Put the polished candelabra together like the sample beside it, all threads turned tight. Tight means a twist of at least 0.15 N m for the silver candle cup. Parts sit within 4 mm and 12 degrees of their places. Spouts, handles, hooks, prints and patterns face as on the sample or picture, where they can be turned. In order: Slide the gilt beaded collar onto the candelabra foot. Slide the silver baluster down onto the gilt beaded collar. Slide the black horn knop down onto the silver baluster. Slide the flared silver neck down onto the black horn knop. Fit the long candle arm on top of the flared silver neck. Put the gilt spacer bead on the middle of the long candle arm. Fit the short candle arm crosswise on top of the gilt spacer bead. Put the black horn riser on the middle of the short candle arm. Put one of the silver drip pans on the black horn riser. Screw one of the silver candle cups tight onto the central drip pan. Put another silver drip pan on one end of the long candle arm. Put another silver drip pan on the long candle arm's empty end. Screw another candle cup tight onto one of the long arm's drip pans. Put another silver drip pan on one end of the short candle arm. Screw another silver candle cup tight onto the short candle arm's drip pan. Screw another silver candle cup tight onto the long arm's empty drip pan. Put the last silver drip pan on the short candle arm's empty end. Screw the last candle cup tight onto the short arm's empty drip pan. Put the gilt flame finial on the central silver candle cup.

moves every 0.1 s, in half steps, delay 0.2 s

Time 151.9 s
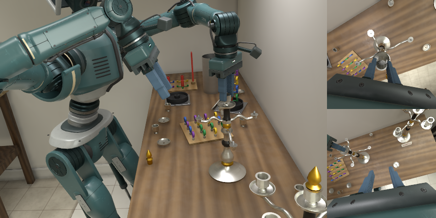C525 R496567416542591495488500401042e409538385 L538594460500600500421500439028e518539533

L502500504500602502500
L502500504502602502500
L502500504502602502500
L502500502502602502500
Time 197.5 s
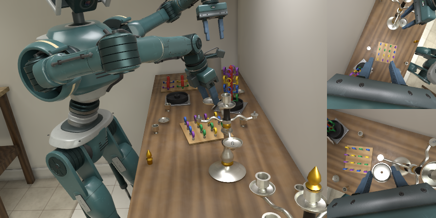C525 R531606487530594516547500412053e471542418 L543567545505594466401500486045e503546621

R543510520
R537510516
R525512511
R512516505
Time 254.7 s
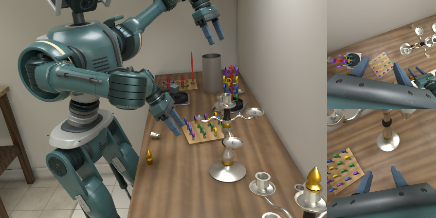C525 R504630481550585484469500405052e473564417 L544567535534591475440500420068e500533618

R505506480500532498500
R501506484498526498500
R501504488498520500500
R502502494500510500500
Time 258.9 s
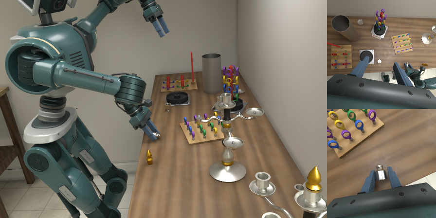C525 R478659526552584484471500404029e466582467 L495567595540591487471500404068e425533659

hold
hold
R500472500
R500446498500500502500
R500446498503500510500
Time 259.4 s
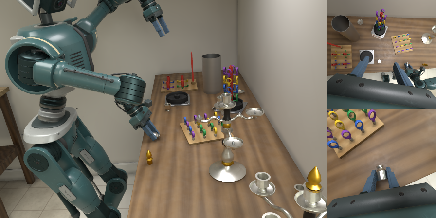C525 R478657526553584484471500404028e466581467 L495567595540591487471500404068e425533659

R502462496505500518500
R500478494508500526500
R498490494510500529500
R498492496510500531500
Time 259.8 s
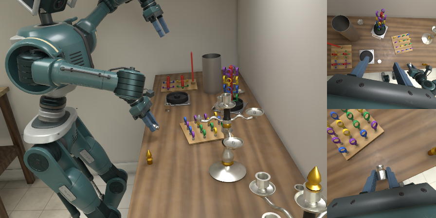C525 R478648525541590488471500404028e467575460 L495567595540591487471500404068e425533659

R498492496510500533500e492490466
R500494494510500533500e492490470
R500494492510500533500
R500496492510500533500
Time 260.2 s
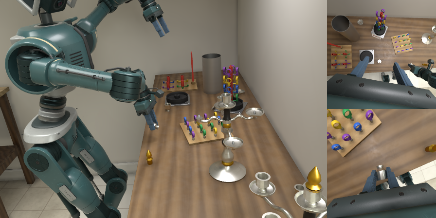C525 R477646523517598495471500404028e465573453 L495567595540591487471500404068e425533659

R502496492510500533500
R502496492510500533500
R499498490510500533500
R499500490510500533500
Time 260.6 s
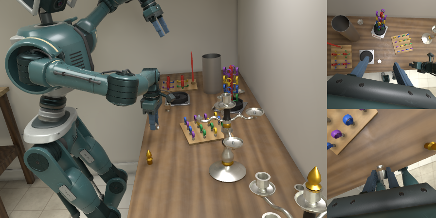C525 R477645522490599503471500404028e463575449 L495567595540591487471500404068e425533659

R502498492510500533500
R501498490510500533500
R501498490510500533500
R502496492510500533500
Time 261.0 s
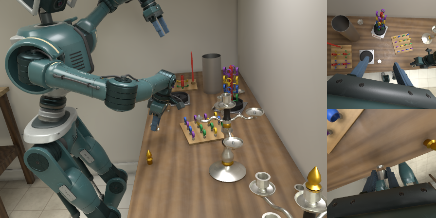C525 R477645519464593511471500404028e462579448 L495567595540591487471500404068e425533659

R502496492510500533500
R502498492510500533500
R501498490510500531500
R501498490508498530500
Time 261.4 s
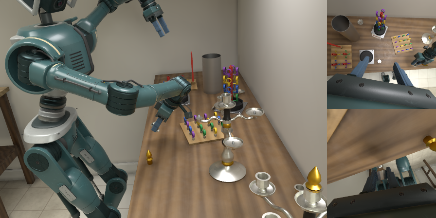C525 R477644517441579518471501404028e462583452 L495567595540591487471500404068e425533659

R503504490506498526500
R507518488503500516500
R509534485502500506500
R507540490
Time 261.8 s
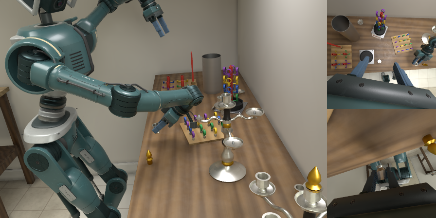C525 R478646515427565522472500404028e462587458 L495567595540591487471500404068e425533659

R504536498
R502520500
R500506500
hold
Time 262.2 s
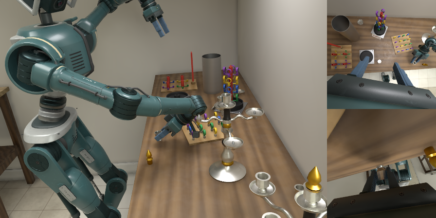C525 R479653514427565522472500404028e462590461 L495567595540591487471500404068e425533659

hold
R500506500
R500514500
R500516500
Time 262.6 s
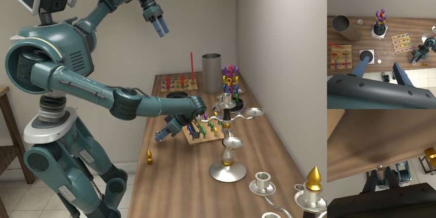C525 R479653514427565522472500404028e462591461 L495567595540591487471500404068e425533659

R502514500
R502508500
hold
hold
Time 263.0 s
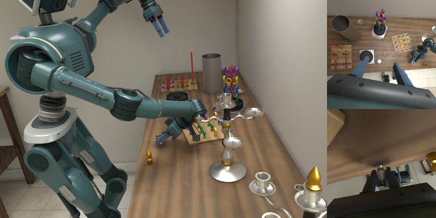C525 R479656514427565522472500404028e462592462 L495567595540591487471500404068e425533659

R500502500
R500504500
R500504500
hold
hold
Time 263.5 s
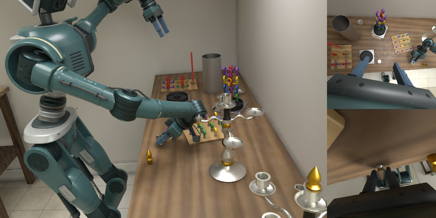C525 R479657514427565522472500404028e462592463 L495567595540591487471500404068e425533659

R500502500
R500506500
hold
hold
R500506500500500500524
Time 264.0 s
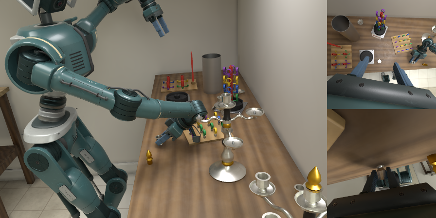C525 R479657514427565522472501404028e462592463 L495567595540591487471500404068e425533659

hold
hold
hold
hold
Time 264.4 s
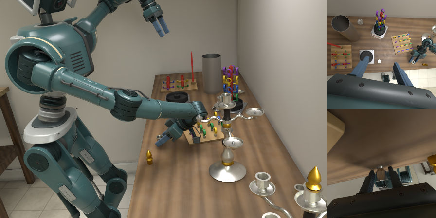C525 R479658514427564522472500404048e462593464 L495567595540591487471500404068e425533659

hold
R500500500
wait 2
R498494500497498490500
R498490500497494478500
R500486498496492472500
